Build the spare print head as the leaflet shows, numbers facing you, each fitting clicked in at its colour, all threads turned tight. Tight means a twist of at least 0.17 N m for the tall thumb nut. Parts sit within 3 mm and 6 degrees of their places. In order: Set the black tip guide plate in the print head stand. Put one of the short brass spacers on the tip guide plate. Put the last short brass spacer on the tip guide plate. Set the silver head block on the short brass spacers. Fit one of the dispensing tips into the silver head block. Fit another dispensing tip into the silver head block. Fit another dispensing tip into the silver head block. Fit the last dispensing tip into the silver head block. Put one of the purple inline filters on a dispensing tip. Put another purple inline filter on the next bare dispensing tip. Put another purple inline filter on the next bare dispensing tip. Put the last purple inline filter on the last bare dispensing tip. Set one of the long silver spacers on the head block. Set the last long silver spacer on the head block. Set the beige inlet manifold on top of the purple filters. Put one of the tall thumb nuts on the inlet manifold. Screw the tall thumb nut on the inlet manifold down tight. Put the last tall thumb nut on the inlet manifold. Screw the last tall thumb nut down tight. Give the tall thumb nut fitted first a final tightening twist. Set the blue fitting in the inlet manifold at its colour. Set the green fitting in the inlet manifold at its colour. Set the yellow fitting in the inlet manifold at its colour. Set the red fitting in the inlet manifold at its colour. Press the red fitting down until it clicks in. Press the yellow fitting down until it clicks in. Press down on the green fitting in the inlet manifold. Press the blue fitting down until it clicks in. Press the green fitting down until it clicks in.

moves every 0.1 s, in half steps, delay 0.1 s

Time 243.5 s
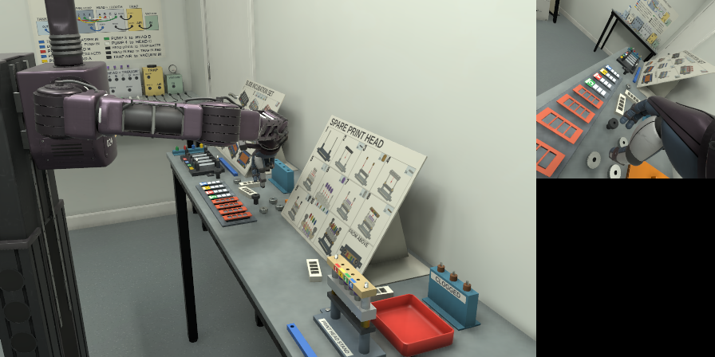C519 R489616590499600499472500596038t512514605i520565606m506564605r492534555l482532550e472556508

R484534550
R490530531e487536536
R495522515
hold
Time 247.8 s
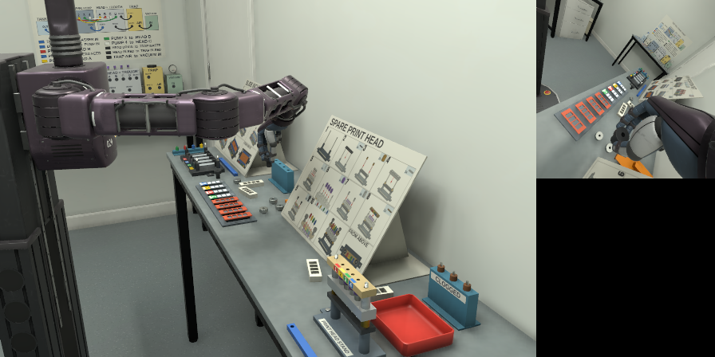C519 R497592568500600500451500587016t512523605i521551606m505552605r492535548l482534543e472548496

Rm500495498
Ri498490497
hold
hold
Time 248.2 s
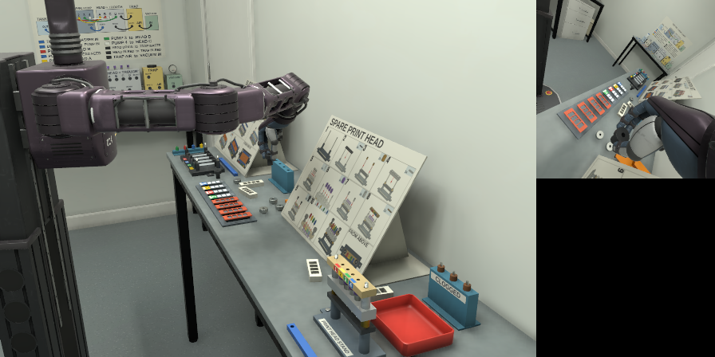C519 R497591567500600500451500587016t511523605i520551606m506552605r491536547l482535542e472546495

hold
hold
hold
B502498498
B506493492
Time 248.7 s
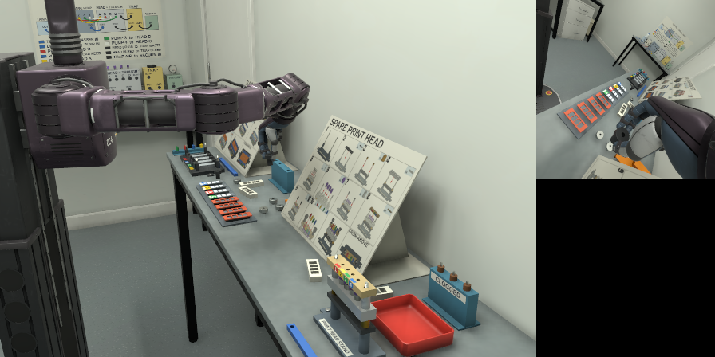C519 R497591567500600500451500587016t511523605i520551606m506552605r491536547l482535542e472546495

B513484483
R502502496 B519475473
B525466465
B530460458
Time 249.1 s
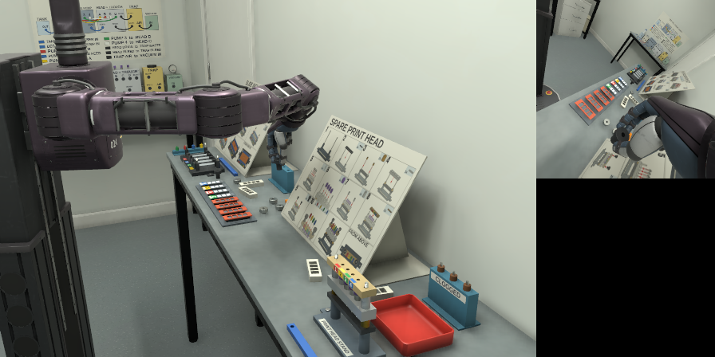C519 R504591553500600499456501590016t511523605i520551606m506552605r491536547l482535542e475546485

B535454452
B537450448
B539446445
B540445444
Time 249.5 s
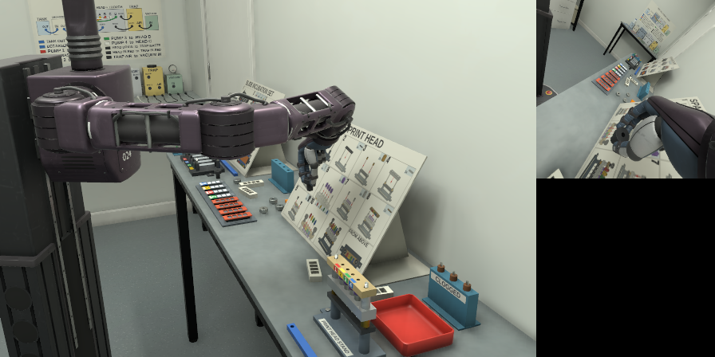C519 R521591514500600500470500595016t511523605i520551606m506552605r491536547l482535542e481546453

B539446443
B538447444
B536450448
B534455453
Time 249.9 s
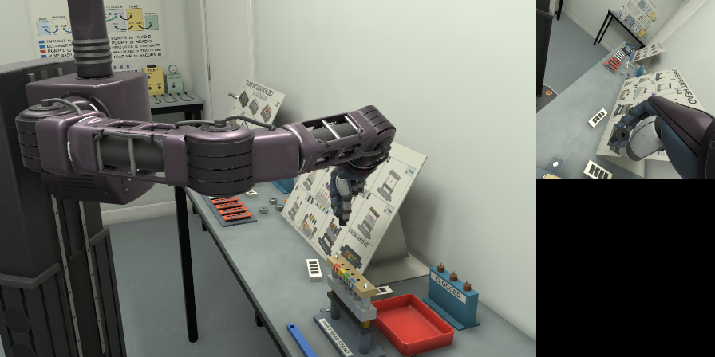C519 R532591467500600500486500599016t511523605i520551606m506552605r491536547l482535542e482546413

B530460458
B525468466
B519476475
B512484483
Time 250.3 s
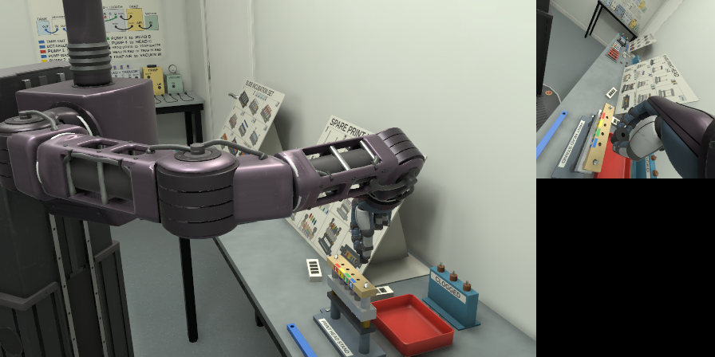C519 R535591433500600500498500600016t511523605i520551606m506552605r491536547l482535542e479546384

B505492492
hold
Rt504515496
hold
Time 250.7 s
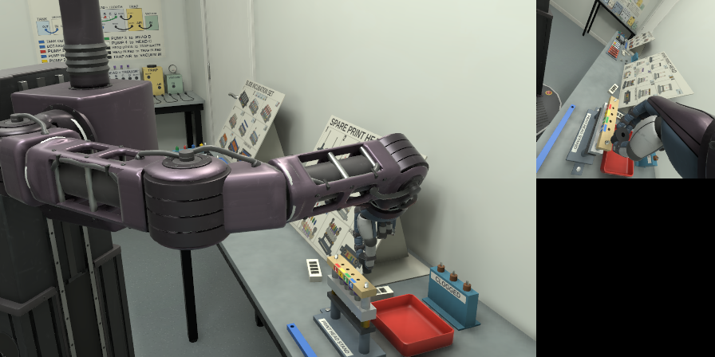C519 R534591428500600500500500600016t511523605i520551606m506552605r491536547l482535542e478546377

hold
hold
hold
hold
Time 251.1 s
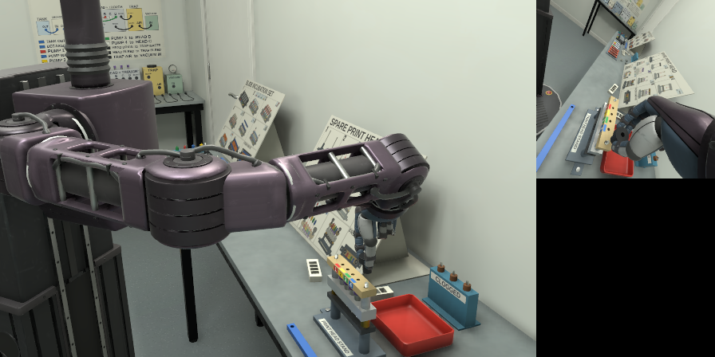C519 R535591428500600500500500600016t513523605i520552606m506552605r491536547l482535542e478546377

hold
hold
R499510501t501515495m499496498
R500518500500502500500
